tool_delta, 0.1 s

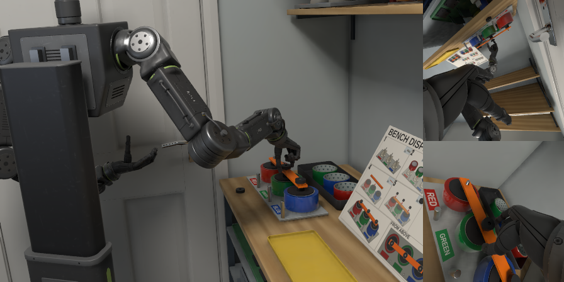R 203 500 1442, 0 100 0, 73 0 69, 29, tips 12 12 104, 12 72 105, 6 36 62, -8 34 55, -18 33 50. L -255 403 1473, 46 -88 16, -88 -41 25, 81, tips 13 10 103, 18 -89 104, 3 -90 105, -11 -90 102, -24 -88 86. Base. Camera 607, -2 27 96, 100 7 0

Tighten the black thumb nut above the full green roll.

R499491500500500500496t500500500i501490499m500500500r500500500l500500500 L500501500t500500500 B500500500
